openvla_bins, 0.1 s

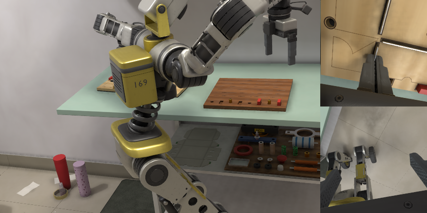R 369 -157 1416, 12 90 41, 35 35 -87, 110. L -162 -199 2366, 12 90 42, -44 42 -79, 1. Base. Camera 811, -12 -90 -41

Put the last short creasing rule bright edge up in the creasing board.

128 128 128 128 128 128 255 129 129 129 128 128 128 0 128 128 128
